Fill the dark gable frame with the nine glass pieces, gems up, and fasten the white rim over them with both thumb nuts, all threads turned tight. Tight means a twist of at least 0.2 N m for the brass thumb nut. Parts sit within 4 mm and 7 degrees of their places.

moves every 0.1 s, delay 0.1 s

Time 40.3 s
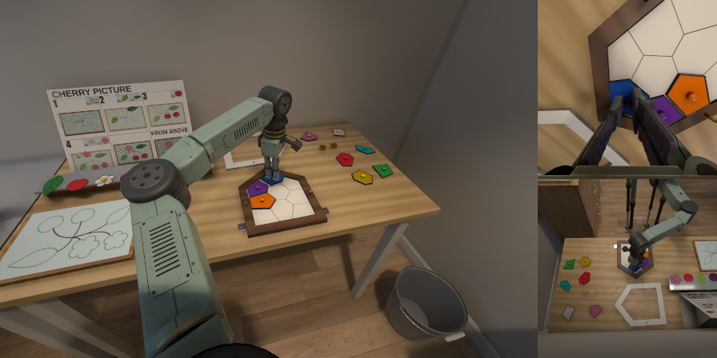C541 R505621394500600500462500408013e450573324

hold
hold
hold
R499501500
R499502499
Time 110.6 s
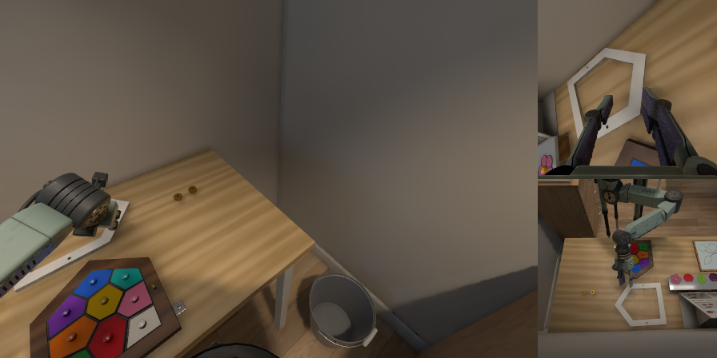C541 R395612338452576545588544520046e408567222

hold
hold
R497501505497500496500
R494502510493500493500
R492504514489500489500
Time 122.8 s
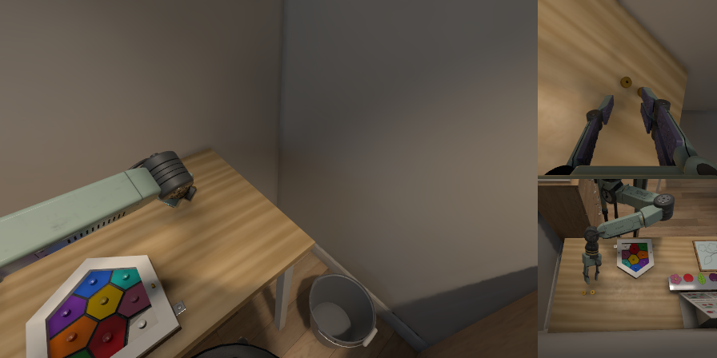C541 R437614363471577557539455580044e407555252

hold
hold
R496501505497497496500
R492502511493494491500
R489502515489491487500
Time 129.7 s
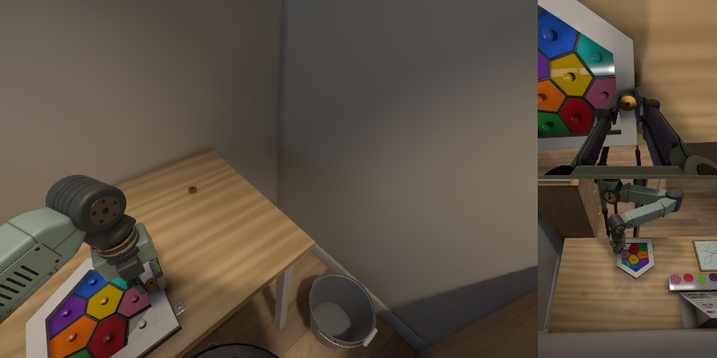C541 R437620304500600500588500548023e409568219

R500501501501562500500e500502499
R500501500501562500500e501498497
R500501500500562500500
R500501500500562500500e501498501
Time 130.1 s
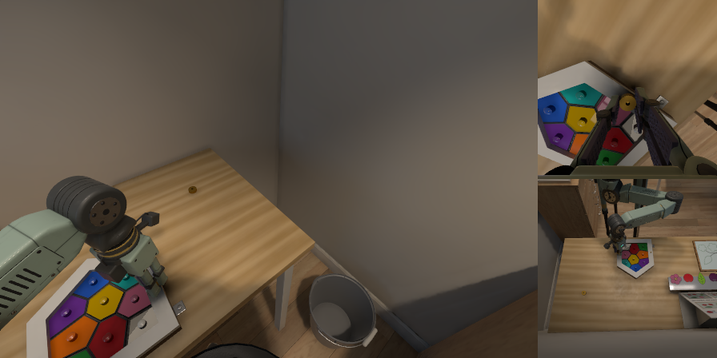C541 R437620304500600500593500462023e408571219

R501501500500561500500e501495501
R501500500500563501500
R501500500500562500500e500498500
R500500500500562500500e501496500
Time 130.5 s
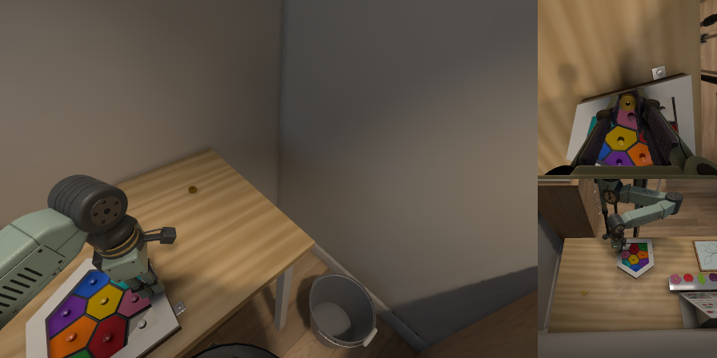C541 R438620304500600500529500404023e408572219

R500500499500562500500
R500500499500562500500e500501498
R500500499500561500500e501496499
R500500499500561500500
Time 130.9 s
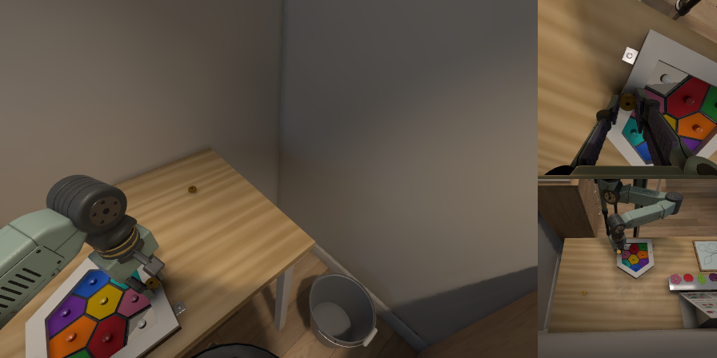C541 R438620303500600500445500417023e408572219

R500500499500562500500
R500500499500563500500
R500500499500557500500
R500500499500538500500
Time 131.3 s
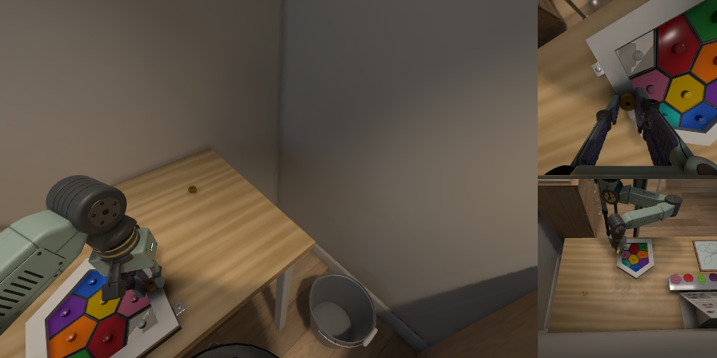C541 R438620303500600500401500489023e408575220

R500500499500515500500
hold
hold
R500500500500500500510
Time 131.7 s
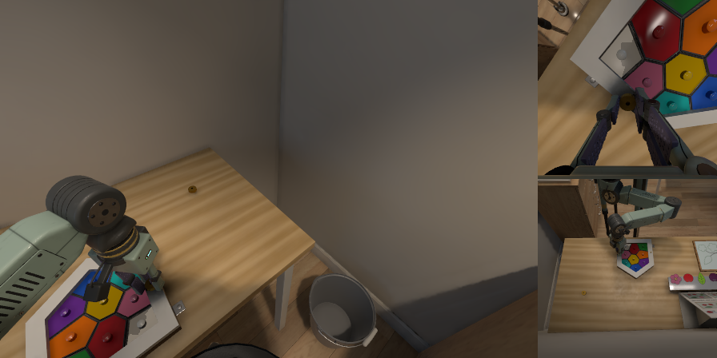C541 R438620303500600500401500513023e407578220

R500500500500500500507
hold
hold
R500500500500496500500
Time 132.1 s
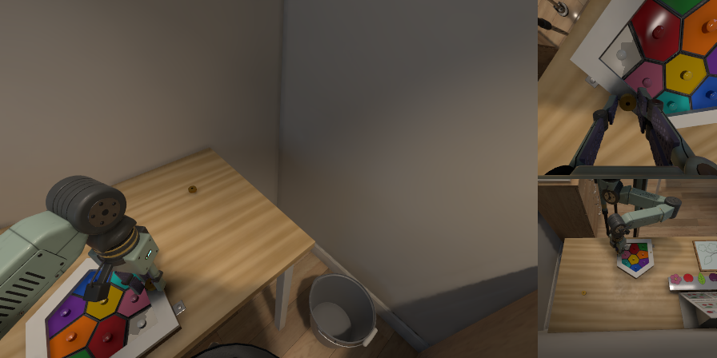C541 R438620303500600500401500513031e407578220

R500500500500475500500
R500500501500453500500
R500500501500442500500
R499499501500439500500
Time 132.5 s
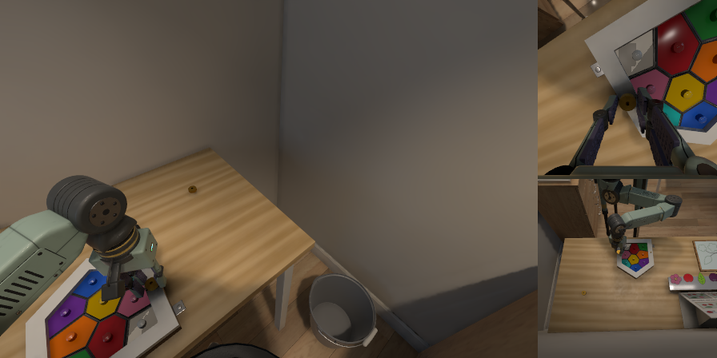C541 R438620303500600500405500469031e408575220

R499499500500439500500
R500500500500439500500
R500500500500438500500
R500500500500440500500
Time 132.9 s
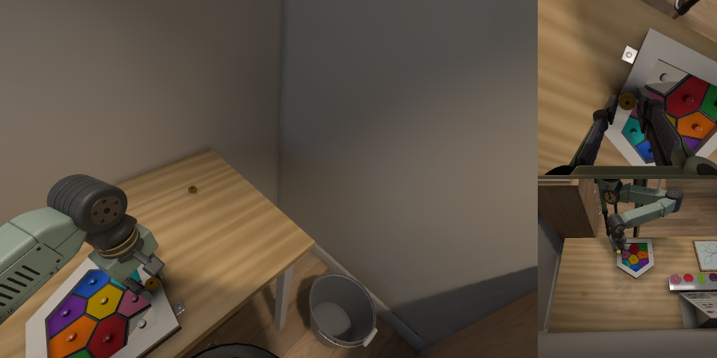C541 R438620304500600500463500407031e409568219

R499500500501439500500
R499500500501438500500e506478495
R500500500500438500500
R500499500500439500500
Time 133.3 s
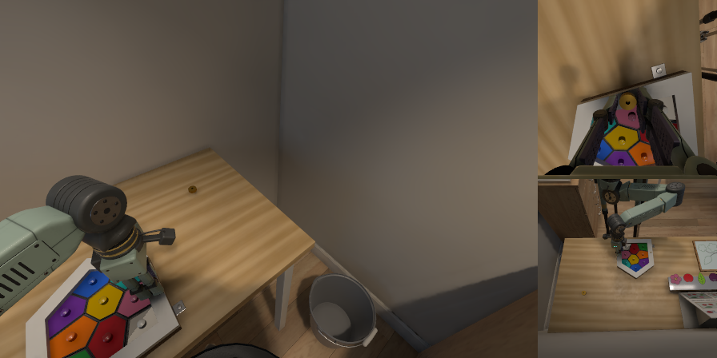C541 R437620304500600500548500412031e410560217

R500500500501440500500
R500500499501439500500
R500500499500438499500e504491498
R500500500500439499500e502496499
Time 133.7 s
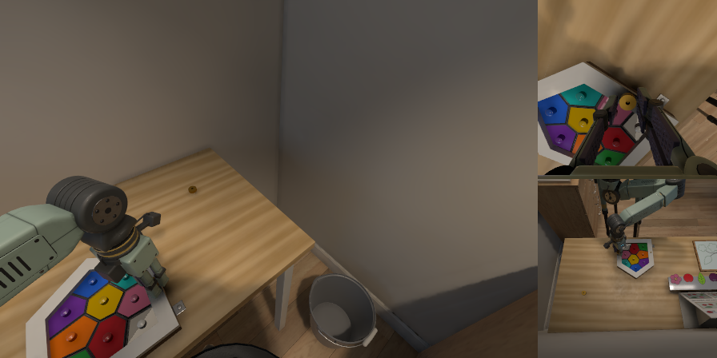C541 R437620303499600500598501480031e413551217

R500500500500439500500e500499498
R500500499500439500500e500500499
R500500499500438500500e499503499
R500500500500438500500e499503500
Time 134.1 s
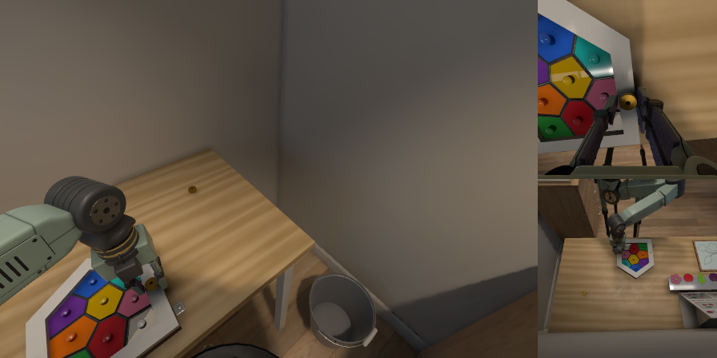C541 R437620303500600500578500562031e414550216

R501500500500438500500e502496502
R501500500500439500500e500500500
R500500500500439500500e500499500
R500500500500438500500e498505501
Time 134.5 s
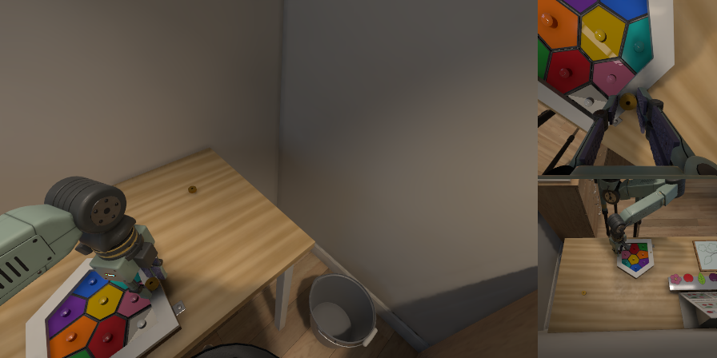C541 R437620303500600500502500600031e414550216

R500500500500438500500e501497501
R501500501500444500482
R500500500500462500500
hold
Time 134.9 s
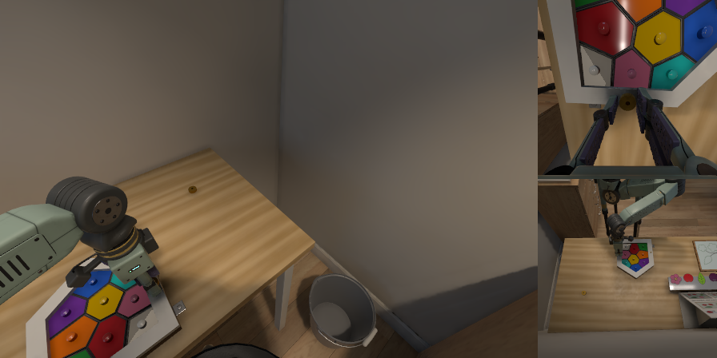C541 R438620303500600500428500569027e414548217

hold
hold
R500500500500500500500
R500500500500504500500
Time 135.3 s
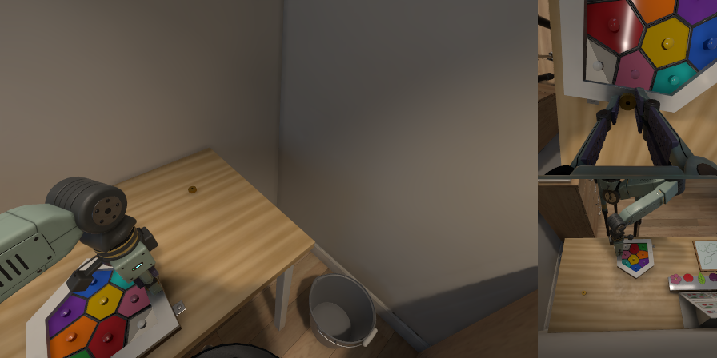C541 R438620303500600500424500565023e415547217

R500500500500525500500
R499500500500547500500
R499500500500559500500e491526499
R499500500500561500500
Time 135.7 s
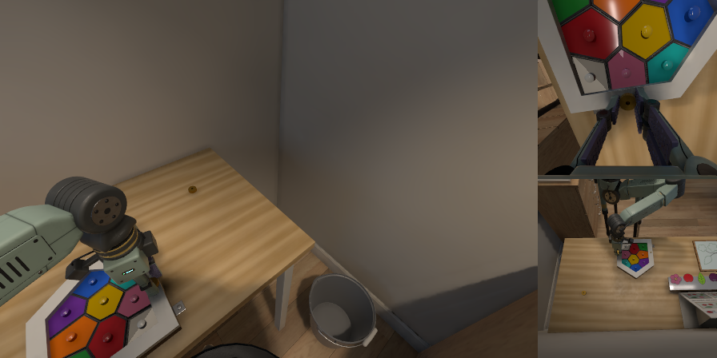C541 R438620303500600500460500592023e414550216

R499500500500562500500
R499500500500562500500
R499500500500562500500
R500500500500563500500
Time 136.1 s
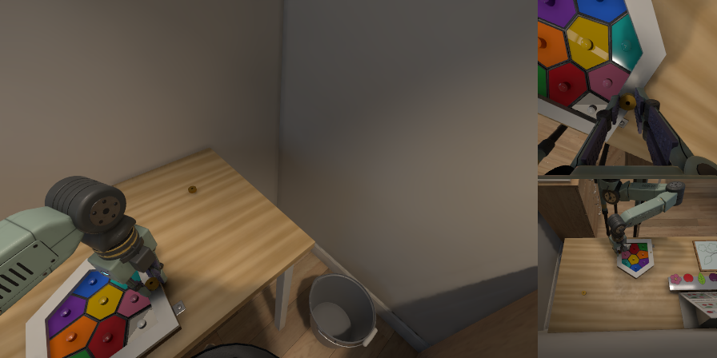C541 R437620303500600500545500590023e411560217

R500500500500563500500e495522503
R500500500500562500500
R500500500500561500500
R500500500500562500500
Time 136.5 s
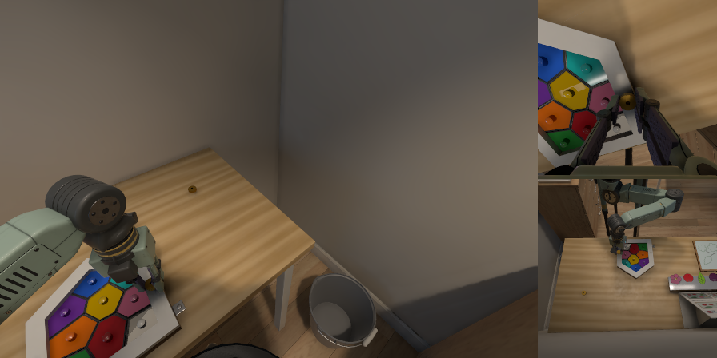C541 R437620303500600500598500520023e409568218

R500500500500561500500e500500501
R500500500500563500500
R500500500500562500500
R500500500500562500500e500498498
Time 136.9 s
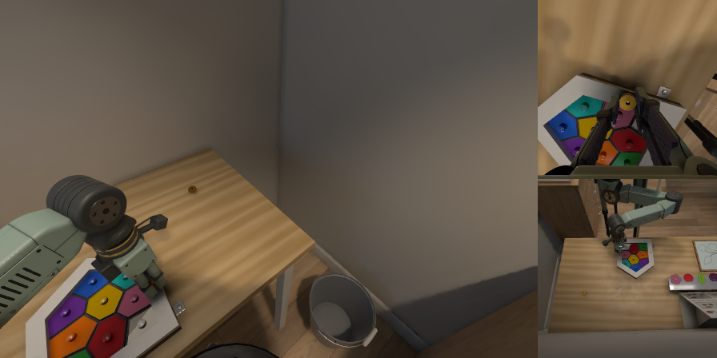C541 R437620304500600500578500437023e408571219

R500500500500562500500e501493499
R500500500500562500500
R500500500500561500500e500500499
R500500500500562500500e501494500
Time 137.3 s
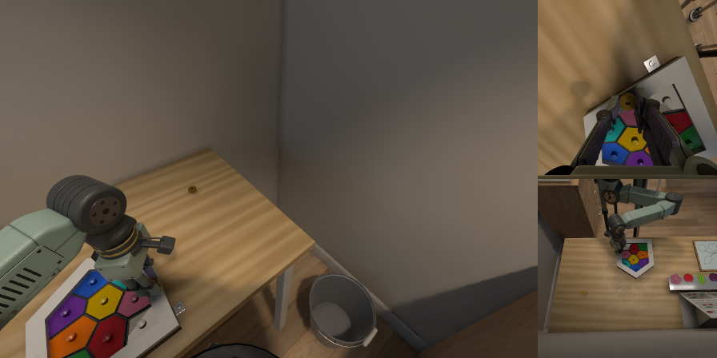C541 R437620304500600500500500400023e408572219

R500500500500562500500
R500500500500562500500e500500501
R500500499500561500500e501495500
R500500499500562500500
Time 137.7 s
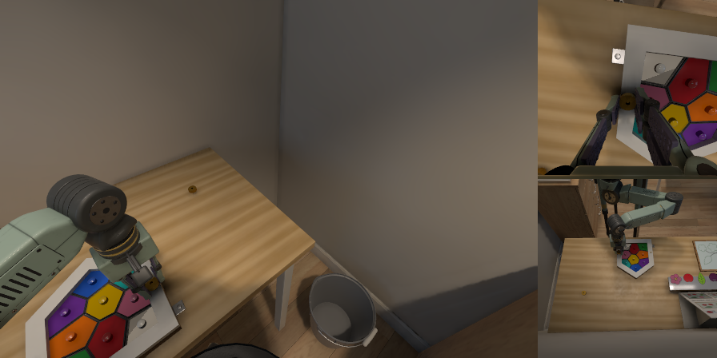C541 R438620304500600500423500436023e408571219

R500500499500563500500
R500500499500558500500
R500500500500537500500
hold
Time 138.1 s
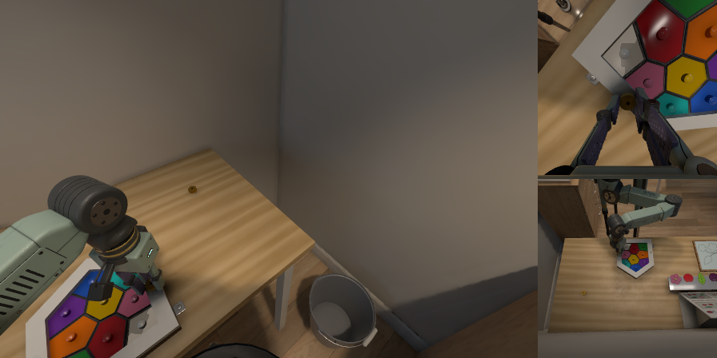C541 R438620303500600500401500514023e408575220

hold
hold
R500500500501500500510
R500500500501500500507
R500500500500500500500
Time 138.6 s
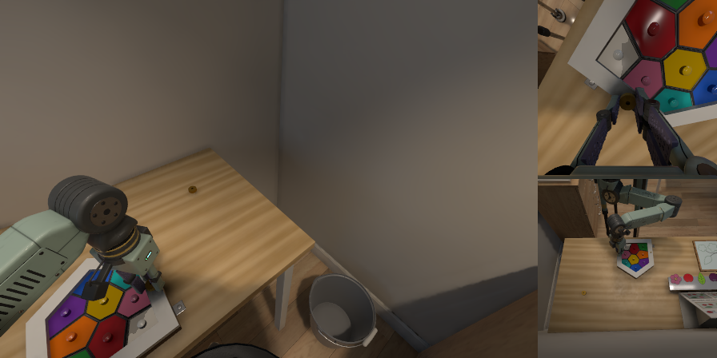C541 R438620303500600500402500520024e408576220

hold
R500500500500487500500
R500501500500463500500
R500501500500445500500
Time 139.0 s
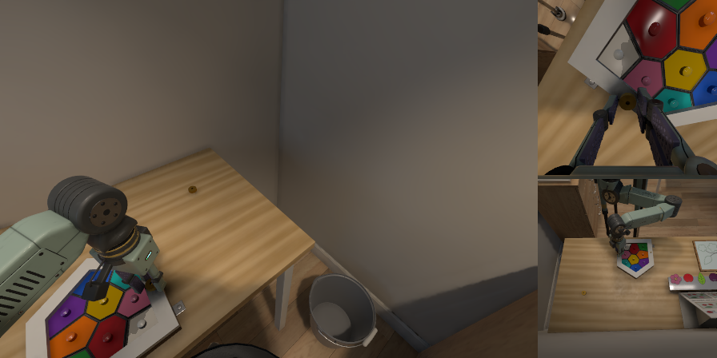C541 R438620303500600500401500514030e408576220

R500500500500439500500
R500500500500439500500
R499500500500438500500
R499500501501438500500
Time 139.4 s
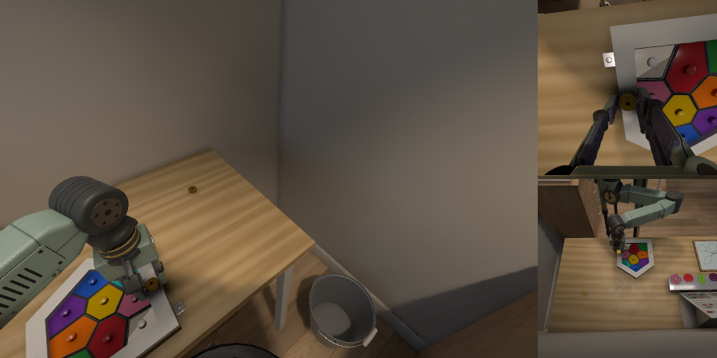C541 R438620303500600500423500436030e408569219

R499500500501438500500e505480495
R500500499500439499500
R500499500500438499500
R500499501500438500500
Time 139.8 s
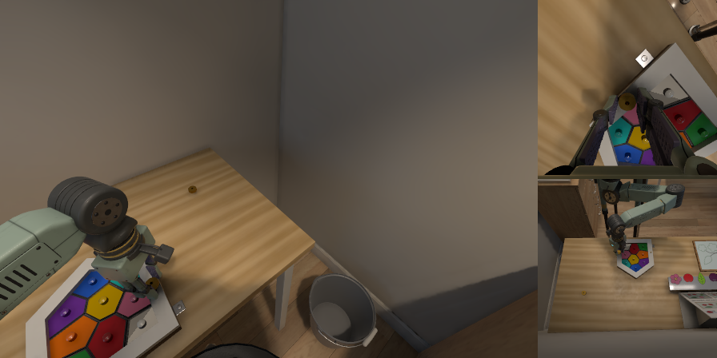C541 R437620303500600500500500400030e410561217

R500500500500438500500
R499500499500439500500
R500500499500439500500e506483498
R500500500500437500500e502494499
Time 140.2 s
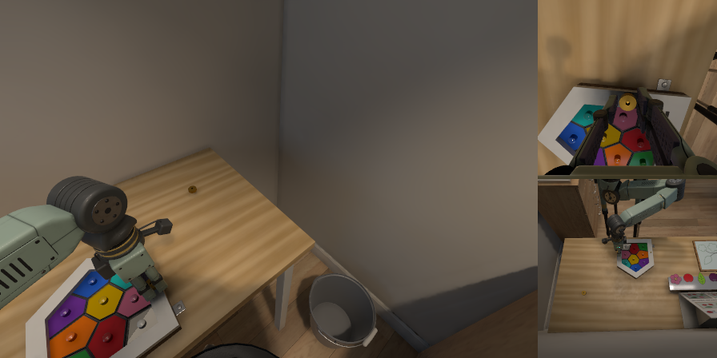C541 R437620304500600500578500437030e413552217

R500500500501438500500e503494498
R500500500501437500500e500502498
R500500499500439500500e501498499
R500500500500439500500e499503500
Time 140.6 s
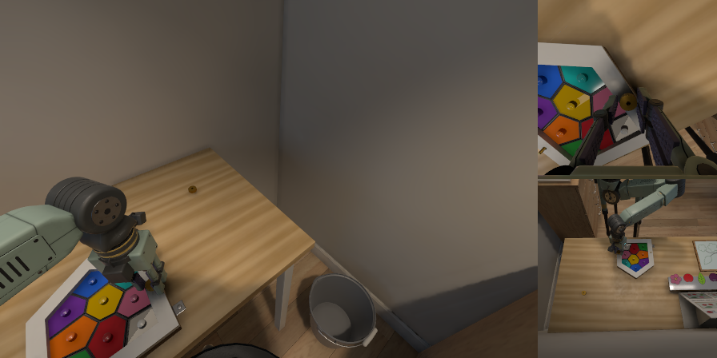C541 R437620303500600500598500522030e414550216

R500500499500438500500e501498500
R501500500500438500500e498505500
R500500500500439500500e500500501
R500500500500437500500e499502500
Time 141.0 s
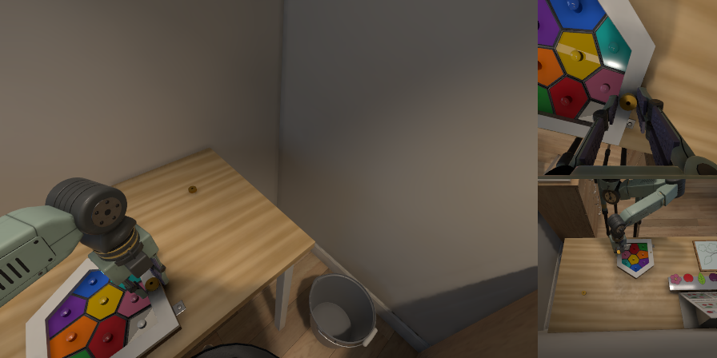C541 R437620303500600500546500589030e414550216

R500500500500438500500e500499500
R501500500500437499500
R500500500500439500500
R500499500500451500482e507482501
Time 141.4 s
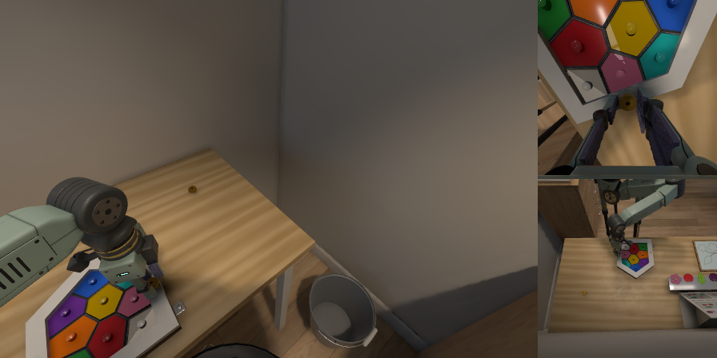C541 R438620303500600500459500591030e414549217

R500500500500474500500
hold
hold
hold
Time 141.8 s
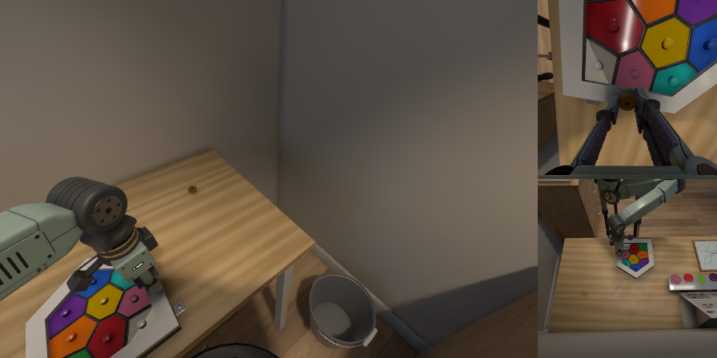C541 R437620303500600500424500564024e416544217

hold
R500500500500514500500
R500500499500537500500
R500500499500555500500
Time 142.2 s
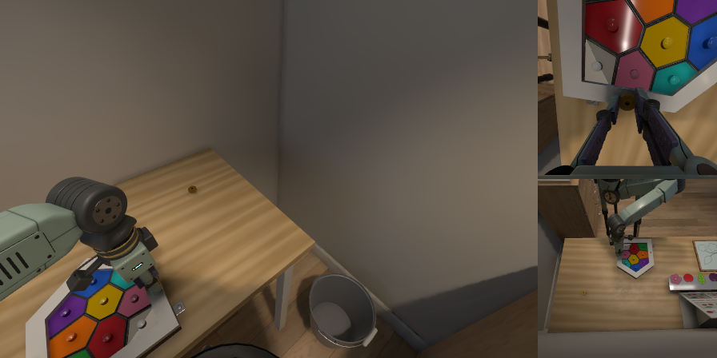C541 R437620303500600500428500570023e416545217

R500500499500562500500
R500500499500563500500
R500500499500563500500e492526501
R500500499500562500500
